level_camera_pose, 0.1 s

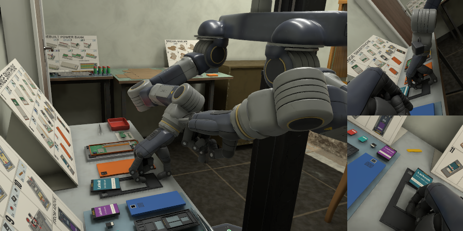R -45 382 640, 4 99 -16, -92 -3 -39, 18, tips 17 23 106, 17 69 109, 6 44 63, -10 43 56, -22 42 51. L 65 243 503, -23 94 25, 62 34 -70, 0, tips 21 -44 81, 17 -48 125, 6 -44 75, -10 -40 66, -22 -39 60. Base. Camera 380, 1 30 95, 100 -3 0
R489596410504599484408497461018t500500500i500500500m500500500r500500500l500500500 L516561376477594525562534430000t500500500i500500500m500500500r500500500l500500500 B500500500

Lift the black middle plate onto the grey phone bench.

R489596410504599484408498461024t498492504i499509502m500498508r500496506l501497505 Lr500501500l500501500
